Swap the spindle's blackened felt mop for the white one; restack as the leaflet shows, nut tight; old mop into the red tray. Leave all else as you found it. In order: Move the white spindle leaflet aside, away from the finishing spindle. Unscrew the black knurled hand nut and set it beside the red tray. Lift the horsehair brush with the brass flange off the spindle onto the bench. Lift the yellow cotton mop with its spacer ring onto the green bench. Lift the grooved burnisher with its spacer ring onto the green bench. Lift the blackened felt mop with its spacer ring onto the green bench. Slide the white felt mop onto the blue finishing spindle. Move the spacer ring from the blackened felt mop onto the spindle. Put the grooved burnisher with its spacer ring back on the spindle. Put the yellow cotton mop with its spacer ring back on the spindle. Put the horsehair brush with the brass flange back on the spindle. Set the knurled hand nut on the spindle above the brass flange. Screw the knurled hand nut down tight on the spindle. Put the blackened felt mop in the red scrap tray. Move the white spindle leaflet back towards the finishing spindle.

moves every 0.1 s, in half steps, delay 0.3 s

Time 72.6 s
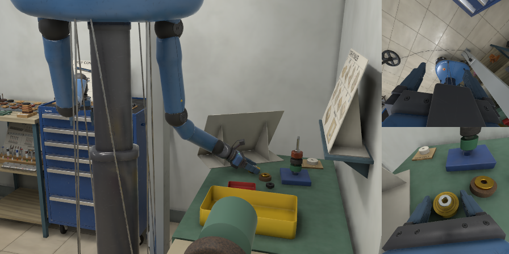C516 R583680708587550505505500400071e486602662 L361640751500600500599500513094e368596673

R503446490500502500500
R525444479500504500500
R547448466500506500500
R566452459500508500500
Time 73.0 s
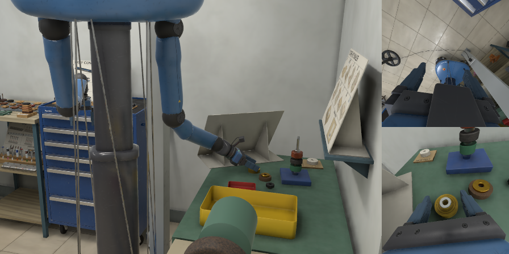C516 R582673707587550505505500400071e481602658 L361640752500600500599500513094e368596673

R577454456500510500503
R579456454500510500500
R577458454500510498500
R572460457500510498500
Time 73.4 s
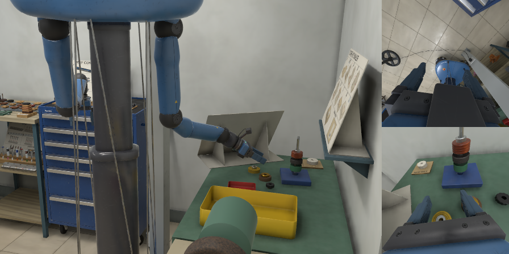C516 R594662699587550500500500400071e483602658 L361640751500600500599500513094e368596673

R566462461500508500500
R548470470500506500500
R531482480500504500500
R514492490
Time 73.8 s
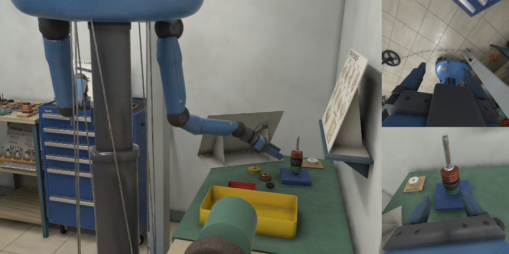C516 R611653690587550494493501400074e491601661 L361640751500600500599500513094e368596673

hold
hold
hold
hold
